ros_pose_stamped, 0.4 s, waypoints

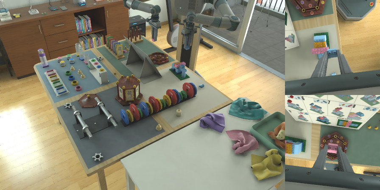R 568 -158 1025, 0 0 -100, -57 -82 0, 31. L 579 150 1021, 0 -1 -100, -82 57 -1, 31. Base. Camera 2428 574 2024, -70 -32 -64, -41 91 0
right_pose: {position: {x: 0.5681, y: -0.1577, z: 1.0253}, orientation: {x: 0.954, y: -0.299, z: 0.001, w: 0.001}}
right_gripper: {position: 0.0305}
left_pose: {position: {x: 0.5793, y: 0.1504, z: 1.0208}, orientation: {x: 0.462, y: -0.887, z: 0.003, w: 0.000}}
left_gripper: {position: 0.0305}
base: {forward: 0.0000, left: 0.0000, turn_left: 0.000}

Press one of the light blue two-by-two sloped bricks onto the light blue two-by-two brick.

right_pose: {position: {x: 0.5685, y: -0.1577, z: 1.0251}, orientation: {x: 0.954, y: -0.299, z: 0.001, w: 0.001}}
right_gripper: {position: 0.0000}
left_pose: {position: {x: 0.5797, y: 0.1504, z: 1.0207}, orientation: {x: 0.462, y: -0.887, z: 0.003, w: 0.000}}
left_gripper: {position: 0.0000}
base: {forward: 0.0349, left: 0.0491, turn_left: -0.044}
